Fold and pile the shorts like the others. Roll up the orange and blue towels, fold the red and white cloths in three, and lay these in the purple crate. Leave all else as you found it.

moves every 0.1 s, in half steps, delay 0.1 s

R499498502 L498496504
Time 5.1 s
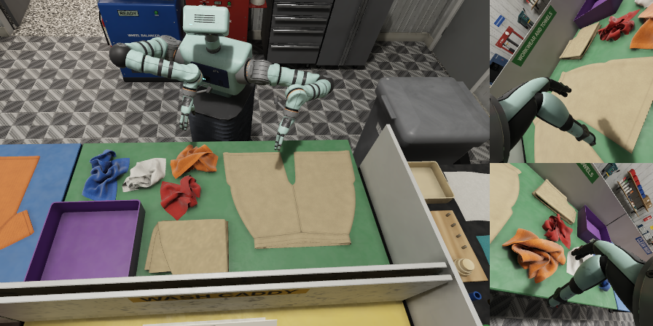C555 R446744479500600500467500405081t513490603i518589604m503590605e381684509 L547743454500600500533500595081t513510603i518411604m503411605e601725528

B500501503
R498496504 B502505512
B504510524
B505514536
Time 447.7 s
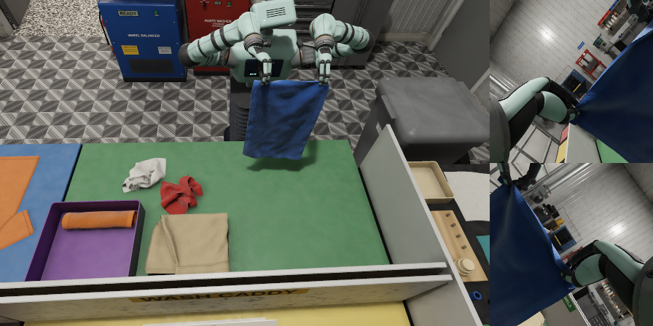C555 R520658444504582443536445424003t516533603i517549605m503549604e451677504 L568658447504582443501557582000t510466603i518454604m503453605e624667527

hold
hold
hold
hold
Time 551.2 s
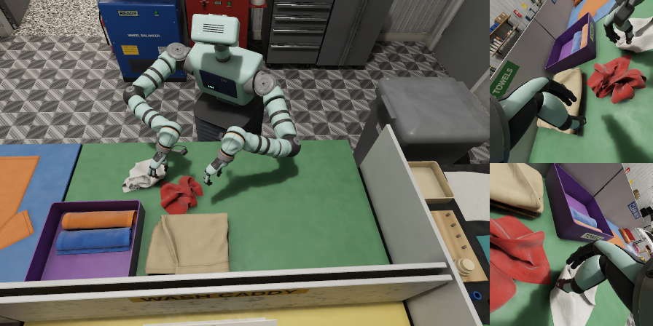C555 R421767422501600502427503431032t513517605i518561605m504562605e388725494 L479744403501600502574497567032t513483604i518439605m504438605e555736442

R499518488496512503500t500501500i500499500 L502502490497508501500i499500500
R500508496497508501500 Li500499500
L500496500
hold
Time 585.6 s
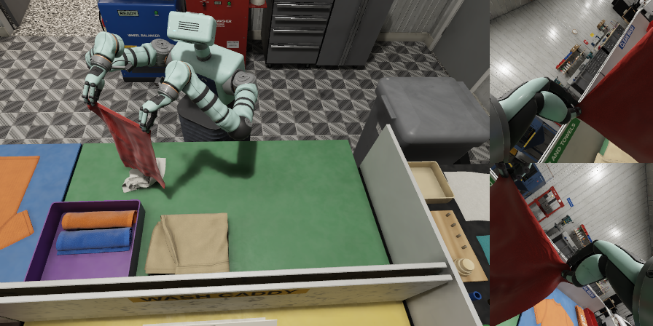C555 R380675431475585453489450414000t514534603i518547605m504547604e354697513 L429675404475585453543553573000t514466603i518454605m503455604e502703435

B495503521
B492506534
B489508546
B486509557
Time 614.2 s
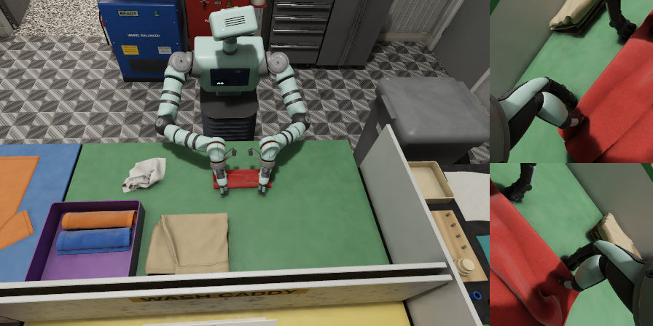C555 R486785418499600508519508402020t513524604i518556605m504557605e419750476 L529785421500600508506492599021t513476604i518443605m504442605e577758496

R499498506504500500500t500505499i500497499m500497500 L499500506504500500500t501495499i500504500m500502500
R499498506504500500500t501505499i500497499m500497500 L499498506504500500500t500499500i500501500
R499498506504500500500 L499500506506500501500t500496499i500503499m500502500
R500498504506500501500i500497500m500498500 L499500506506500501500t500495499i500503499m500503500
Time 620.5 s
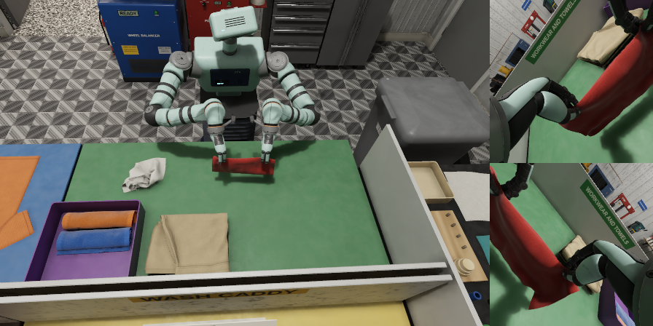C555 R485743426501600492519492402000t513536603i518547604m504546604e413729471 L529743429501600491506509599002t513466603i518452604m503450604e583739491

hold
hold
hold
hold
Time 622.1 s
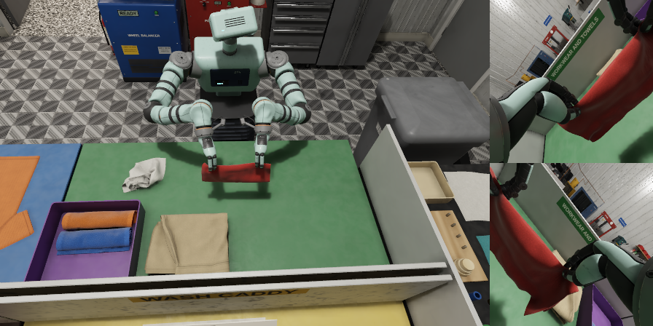C555 R477723402504596472523472407000t513536603i518547604m504546604e414723470 L521723407504596472501528596002t513466603i518452604m503450604e569728482

R482454454486496498500 L482454458485496499500
R485456457487498499500 L485456462487498500500
R487460463487498499500 L485460466487498499500
R487466467489498499500 L488466470487498499500
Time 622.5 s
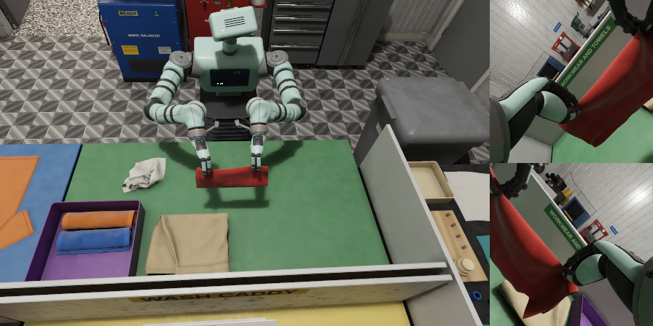C555 R474715392506593464525464410000t513536603i518547604m504546604e415719470 L517715398506593464499536593002t513466603i518452604m503450604e561721480

R490472475491498500500 L489472477489498499500
R495482487494498499500 L494482489
hold
hold
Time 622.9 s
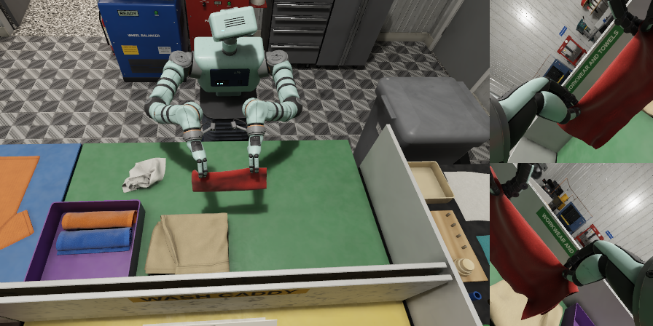C555 R472709386507591459526458413000t513536603i518547604m504546604e417716470 L515709392507591459498542591002t513466603i518452604m503450604e557716479

hold
hold
hold
R502496505
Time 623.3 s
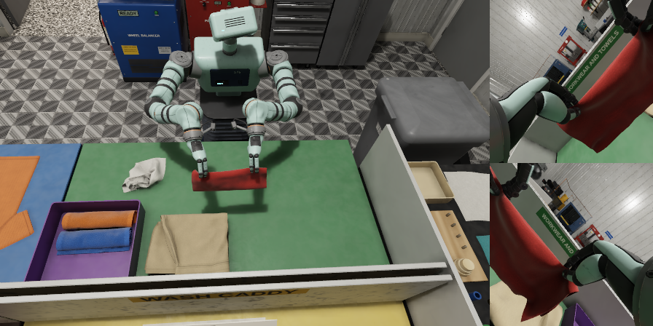C555 R472709386507591458526458413000t513536603i518547604m504546604e417716470 L515709393507591458498542591002t513466603i518452604m503450604e557716479

hold
hold
hold
hold
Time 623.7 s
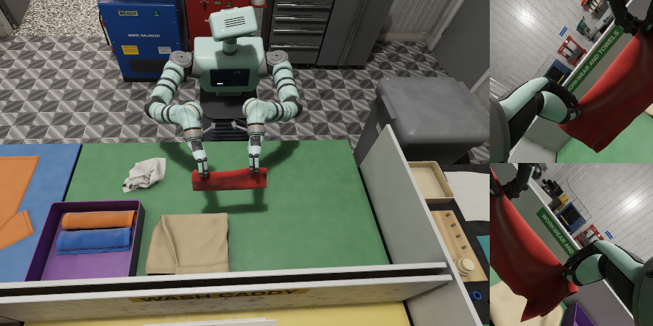C555 R472709386507591458526458413000t513536603i518547604m504546604e417716470 L515709393507591458498542591002t513466603i518452604m503450604e557716479

B501496500
B503488499
L496498503 B505479498
R489500499 B507471497
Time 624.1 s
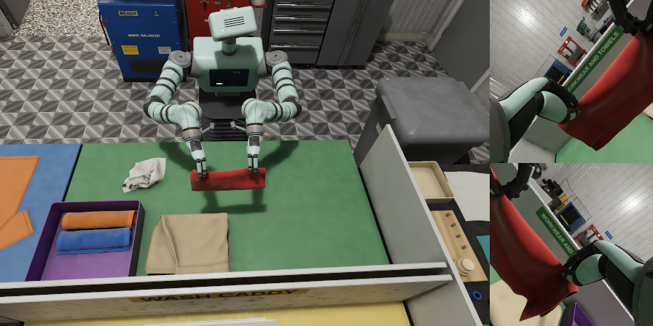C555 R470709385506591458526458413000t513536603i518547604m504546604e414716469 L513709392506591458498542591002t513466603i518452604m503450604e554716478

B509463496
B511455495
B512449494
B513445494
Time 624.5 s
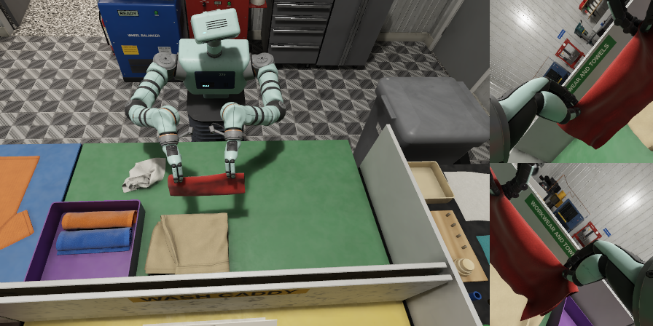C555 R449709379506591458525458413000t513536603i518547604m504546604e398716465 L492709385506591458500542591002t513466603i518452604m503450604e538716472

B514440494
B515436493
B515434493
B516433493
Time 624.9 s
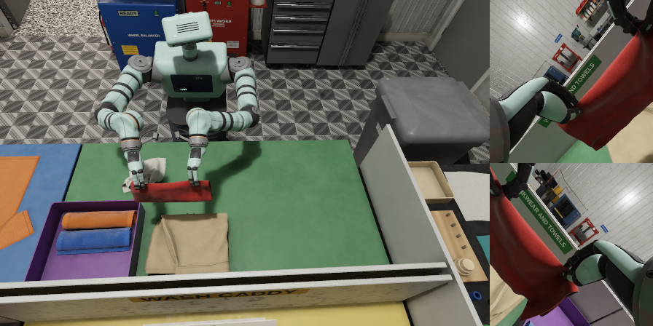C555 R419709372505591458523458412000t513536603i518547604m504546604e370716458 L462709377505591458502542591002t513466603i518452604m503450604e511716463

B516433493
B516434493
B515436493
B514440493
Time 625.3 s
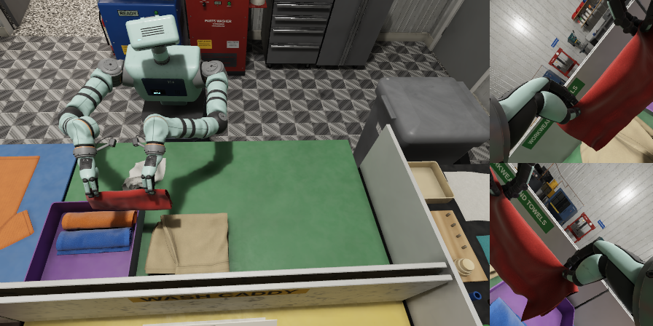C555 R385709364505591458521458412000t513536603i518547604m504546604e339716451 L429709368505591458504542591002t513466603i518452604m503450604e479716453

B513445494
B512449494
B510455495
B509463496
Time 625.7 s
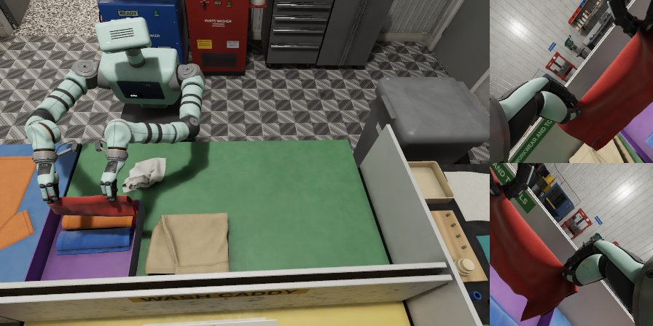C555 R358709358504591458520458411000t513536603i518547604m504546604e312716446 L401709361504591458505542591002t513466603i518452604m503450604e453716445

B507471497
B505478498
B503487499
hold
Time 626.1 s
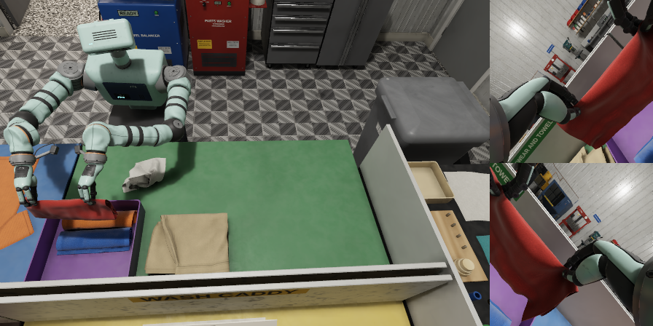C555 R345709355504591458519458411000t513536603i518547604m504546604e298716444 L388709358504591458506542591002t513466603i518452604m503450604e438716441

hold
B500500500
hold
hold
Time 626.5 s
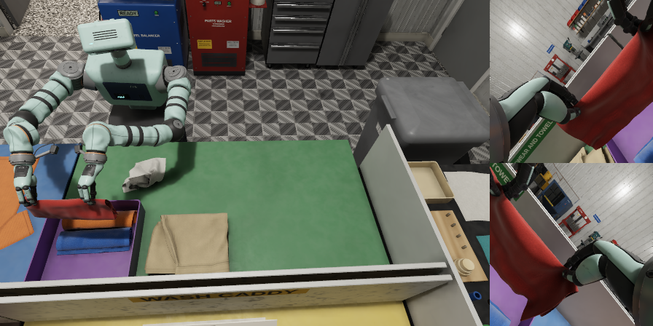C555 R345709356503591458519458411000t513536603i518547604m504546604e296716443 L389709359503591458506542591002t513466603i518452604m503450604e437716441

hold
hold
hold
hold
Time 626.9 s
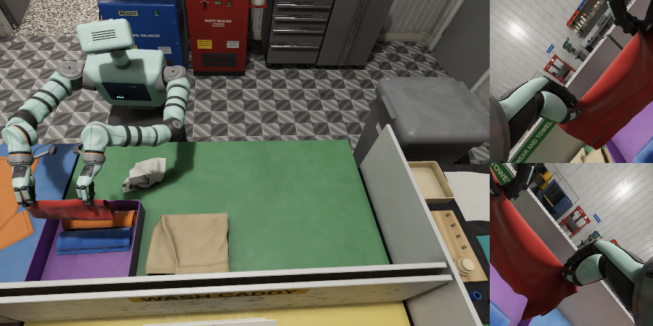C555 R344709355503591458519458411000t513536603i518547604m504546604e296716443 L388709358504591458506542591002t513466603i518452604m503450604e436716441

hold
hold
hold
hold
hold
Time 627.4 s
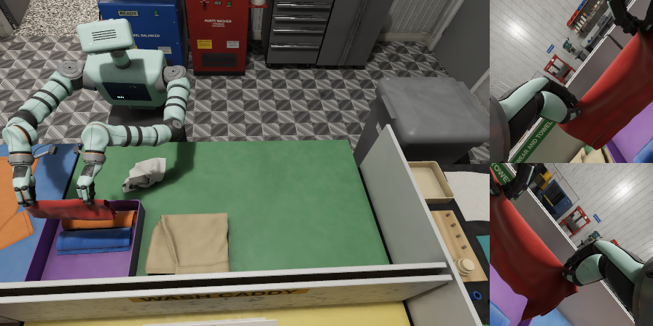C555 R344709355503591458519458411000t513536603i518547604m504546604e296716443 L388709358504591458506542591002t513466603i518452604m503450604e437716441

R501502503 L501502503
R500516500e508526493 L502514501e487530494
R501532498502500501500e509550485 L500532500e482558487
R501548498e508566479 L502550496503500499500e483574481
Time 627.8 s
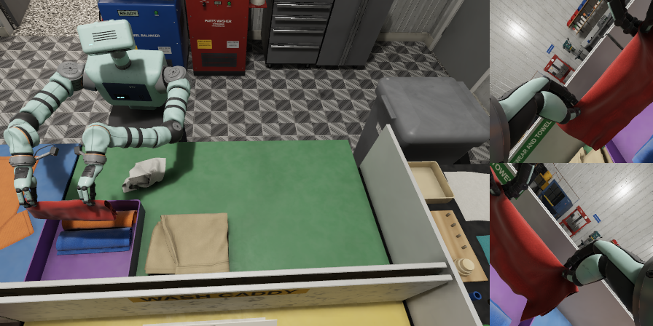C555 R344712355503591458519458411000t513536603i518547604m504546604e296718443 L388712358503591458506542591002t513466603i518452604m503450604e436719441

R502554496e503572479 L500556496e483580481
R500550500e500568480 L500548500e484578482
R500538504500500500500e500560480 L500538504e486568482
R499528506e503554479 L501530507e487560481
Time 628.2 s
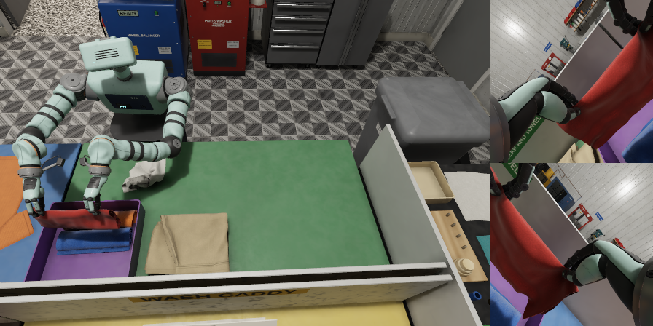C555 R344725354503591459519459411000t513536603i518547604m504546604e296733439 L388725357503591459506541591002t513466603i518452604m503450604e433736437

R500532504e503556479 L500532504e484562482
R501536503e501556478 L501534503e483564481
R501534503e502556477 L501534503e481564480
R503532504e505556476 L500532504e476566480
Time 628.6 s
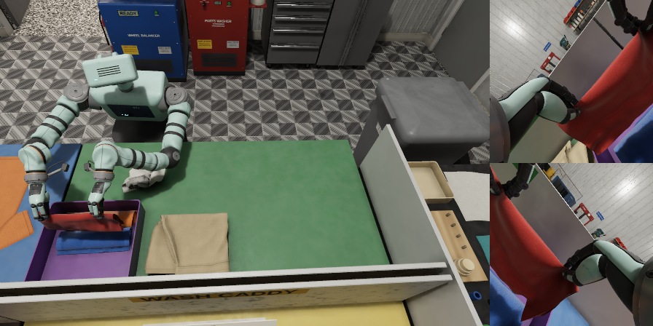C555 R344733354503591459519459411000t513536603i518547604m504546604e296746435 L388733357504591459506541591002t513466603i518452604m503450604e430751433

R502528505e505556476 L501530507e469568481
R500522509498500499500e505554476 L500522509e464564483
R500508509e506544474 L500510509497500501500e459552483
R500494509497500501500e505520485 L500494509e464528492
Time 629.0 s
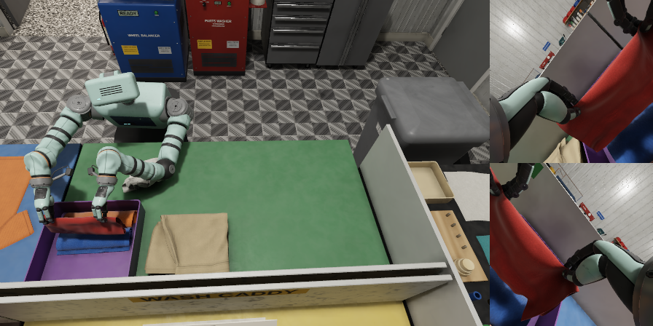C555 R344740355504591459519459411000t513536603i518547604m504546604e296758429 L388740358503591459506541591002t513466603i518452604m503450604e423766428

R502488510 L501488507498498499500e482506500
hold
hold
hold
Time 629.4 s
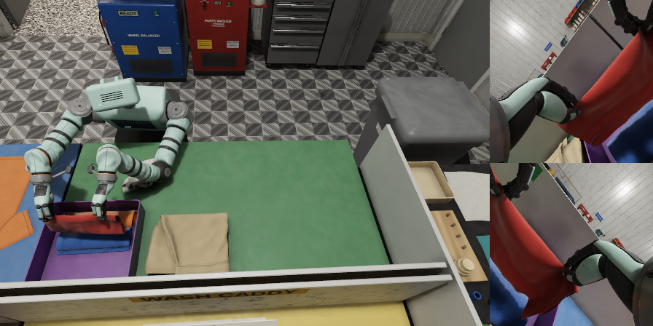C555 R344738356503590457519458412000t513536603i518547604m504546604e297760427 L388738359503590458506542590002t513466603i518452604m503450604e417769428

hold
hold
Le532492493
Le566476487
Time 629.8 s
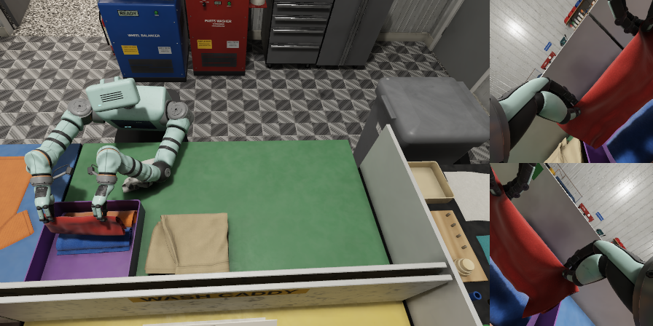C555 R344739355503591458519458411000t513536603i518547604m504546604e297760427 L388739358504591458506542591002t513466603i518452604m503450604e418769428

L503498504e581462487
Le584450491
Le580440495
Le573434504
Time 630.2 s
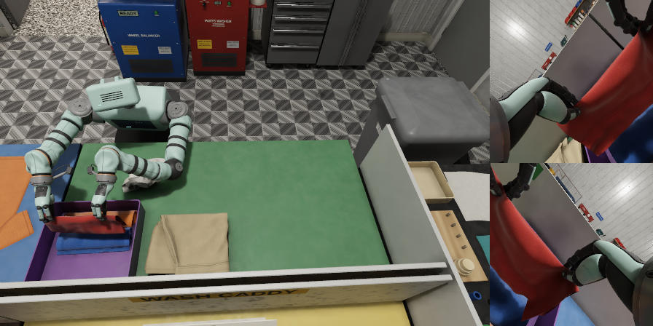C555 R344739356503591458519458411000t513536603i518547604m504546604e297760427 L388739358504590457506542590002t513466603i518452604m503450604e433761425

L503498504e564426510
Le554422517
R501498503 Le543420520
L501498503e533420524
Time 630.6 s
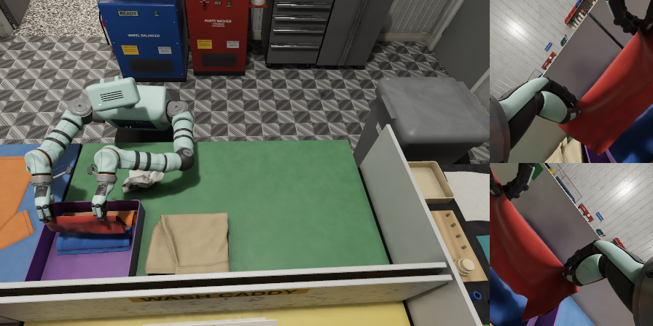C555 R344739356503591458519458411000t513536603i518547604m504546604e297760428 L388739359504590457506543590002t513466603i518452604m503450604e446745427

Le520420527
L501496503e513422528
Le502430529
L504498502e498458519
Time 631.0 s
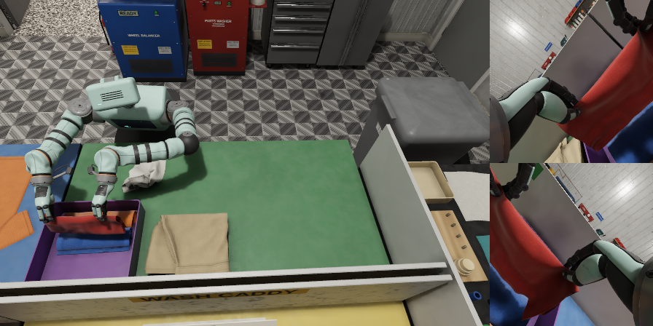C555 R344739356503591458519458411000t513536603i518547604m504546604e297760428 L388739359504590457506542590002t513466603i518452604m503450604e452726433

Le496480509
hold
hold
hold
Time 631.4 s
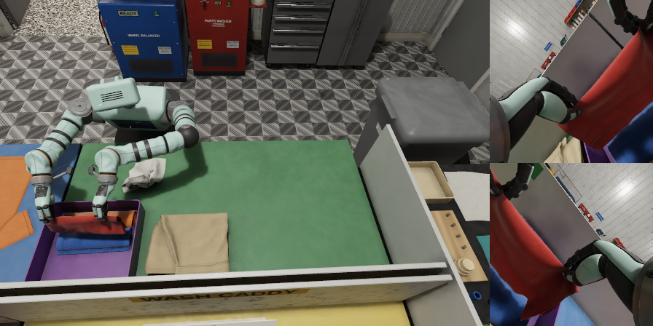C555 R345739355503591458519458411000t513536603i518547604m504546604e297760427 L388739358504590458506542590002t513466603i518452604m503450604e452719437

hold
Re482484505
Re459458512
Re452442517
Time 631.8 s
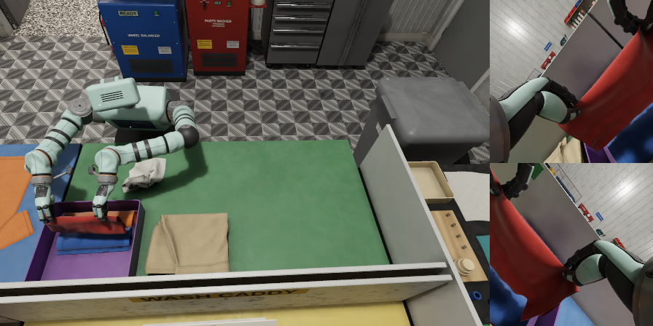C555 R345739355503591458519458411000t513536603i518547604m504546604e295759428 L388739358504591458506542591002t513466603i518452604m503450604e452719437

Re457436522
Re465434523
Re474432523
Re480436524
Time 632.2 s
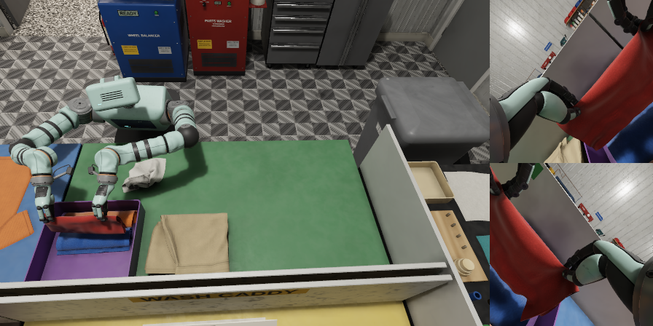C555 R344739355503591458519458411000t513536603i518547604m504546604e285744433 L388739359504590458506542590002t513466603i518452604m503450604e452719437

R501496503e490440522
Re496438522
Re500440524 Le497506496
Re507442523
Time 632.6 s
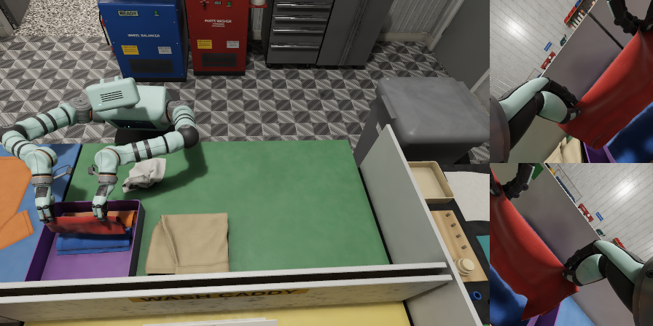C555 R344739355503590458519458411000t513536603i518547604m504546604e281730438 L388739358504591458506542591002t513466603i518452604m503450604e452719437

Re510450520
hold
hold
hold
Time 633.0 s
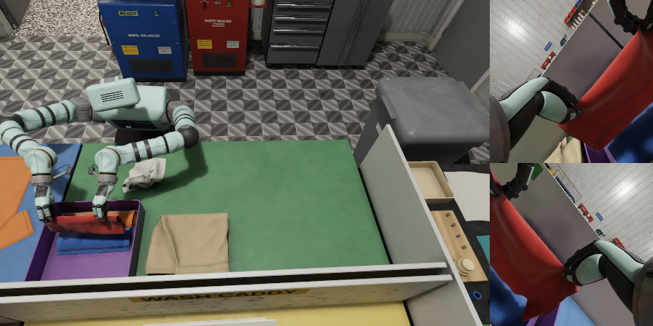C555 R344739355503590458519458411000t513536603i518547604m504546604e282719443 L388739358504591458506542591002t513466603i518452604m503450604e452719437

R499498502
hold
hold
hold
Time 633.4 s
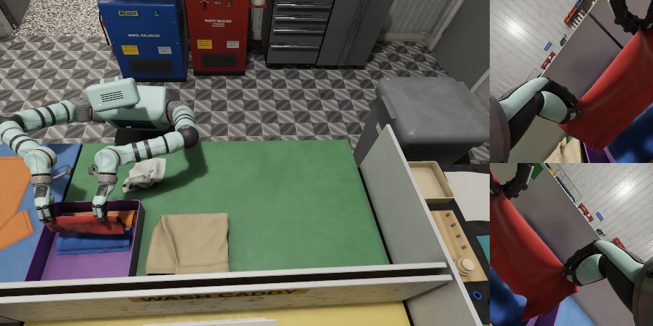C555 R344739355503591458519458411000t513536603i518547604m504546604e282719443 L388739358504591458506542591002t513466603i518452604m503450604e452719437

hold
R502498492e512500493 L502498492
R503498479498500499500 L502498481
R504498473 L504498473497500501500
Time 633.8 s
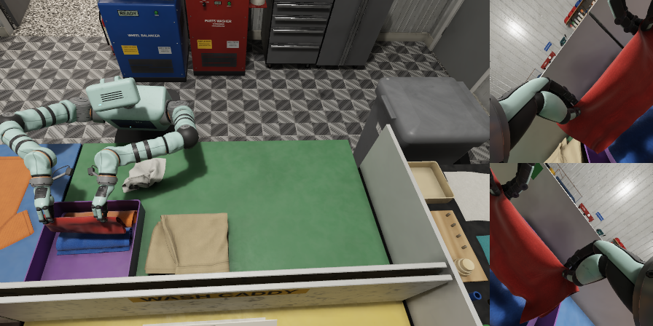C555 R344739354503591458519458411000t513536603i518547604m504546604e282719443 L388739357504591458506542591002t513466603i518452604m503450604e452719436

R503500470498500499500 L504500469
R503500466496502500500 L503500466496502500500
R504502464496502500500 L504500464
R503504461496500500500 L504502462496500500500
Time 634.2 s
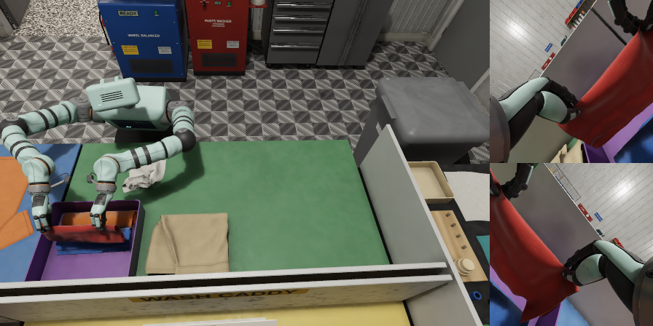C555 R345740346503590456518456412000t513536603i518547604m504546604e287721440 L389740349503590456506544590002t513466603i518452604m503450604e449722434

R504504460496500500500 L504504460496500500500
R504506458496500500500 L502506459496500500500
R504506458494500499500 L504506458493500501500
R503510457494502499500 L504508458
